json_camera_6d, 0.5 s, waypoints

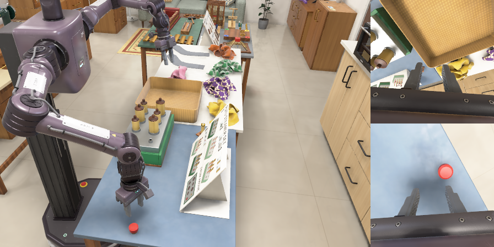R -182 303 1041, -3 81 58, -62 44 -65, 48. L -85 -329 1544, 17 89 43, 65 -43 63, 36. Base. Camera 937, 3 -81 -58
{"right": {"position": [-0.182, 0.303, 1.041], "rotation": [0.785, 0.380, -0.489, -0.619, 0.442, -0.650], "gripper": 0.048}, "left": {"position": [-0.085, -0.329, 1.544], "rotation": [-0.742, -0.167, 0.649, 0.648, -0.427, 0.630], "gripper": 0.036}, "base": [0.000, 0.000, 0.000]}

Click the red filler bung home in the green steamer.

{"right": {"position": [-0.185, 0.346, 1.023], "rotation": [0.787, 0.376, -0.489, -0.616, 0.441, -0.652], "gripper": 0.048}, "left": {"position": [-0.085, -0.329, 1.545], "rotation": [-0.744, -0.173, 0.646, 0.647, -0.427, 0.631], "gripper": 0.036}, "base": [0.000, 0.000, 0.000]}
